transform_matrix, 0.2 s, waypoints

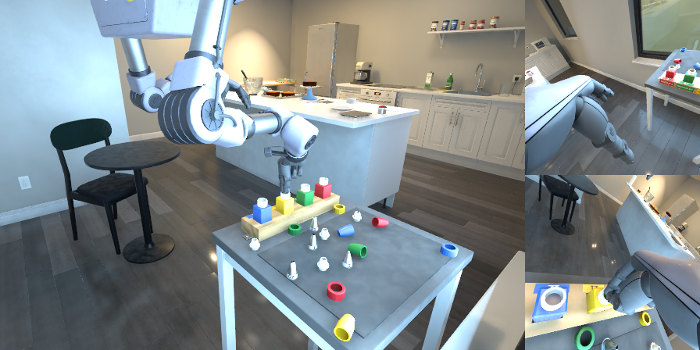R 233 -234 969, 0 1 -100, 71 71 1, 0, tips 14 43 120, 21 49 125, 5 48 124, -12 41 60, -27 39 55. L 460 194 1146, -18 -26 -95, -77 64 -4, 96, tips 15 12 123, 26 -105 124, 5 -106 125, -16 -106 122, -40 -102 103. Base. Camera -470 -720 1347, 72 59 -37, 63 -77 1
right matrix: -0.706 0.708 0.003 0.233 0.708 0.706 0.005 -0.234 0.002 0.006 -1.000 0.969; gripper: 0.000; thumb: 0.014 0.043 0.120; index: 0.021 0.049 0.125; middle: 0.005 0.048 0.124; ring: -0.012 0.041 0.060; little: -0.027 0.039 0.055
left matrix: -0.617 -0.767 -0.178 0.460 -0.720 0.641 -0.265 0.194 0.317 -0.035 -0.948 1.146; gripper: 0.096; thumb: 0.015 0.012 0.123; index: 0.026 -0.105 0.124; middle: 0.005 -0.106 0.125; ring: -0.016 -0.106 0.122; little: -0.040 -0.102 0.103
base: 0.000 0.000 0.000

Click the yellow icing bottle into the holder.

right matrix: -0.707 0.707 -0.003 0.228 0.707 0.707 0.002 -0.235 0.004 -0.001 -1.000 0.954; gripper: 0.003; thumb: 0.014 0.035 0.123; index: 0.021 0.052 0.126; middle: 0.005 0.052 0.126; ring: -0.012 0.040 0.066; little: -0.027 0.038 0.059
left matrix: -0.617 -0.767 -0.179 0.460 -0.720 0.641 -0.265 0.194 0.317 -0.035 -0.948 1.146
